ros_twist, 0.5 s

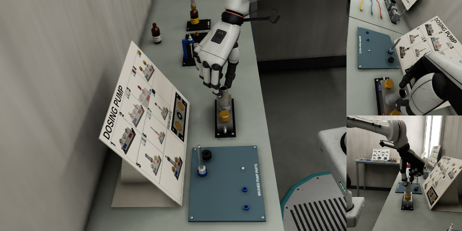R 489 -135 125, 1 -1 -100, 77 64 0, 17, tips 18 38 177, 26 88 178, 9 64 99, -14 59 88, -31 58 79. Camera 636 726 793, 1 -76 -65, -99 10 -14

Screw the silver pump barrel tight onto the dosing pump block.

twist: {linear: {x: 0.000, y: 0.000, z: 0.000}, angular: {x: 0.00, y: 0.00, z: 0.00}}
gripper: {position: 0.000}
thumb: {thumb_x: -0.001, thumb_y: 0.041, thumb_z: -0.003}
index: {index_x: 0.004, index_y: -0.040, index_z: -0.007}
middle: {middle_x: 0.000, middle_y: 0.000, middle_z: 0.000}
ring: {ring_x: 0.000, ring_y: 0.000, ring_z: 0.000}
little: {little_x: 0.000, little_y: 0.000, little_z: 0.000}
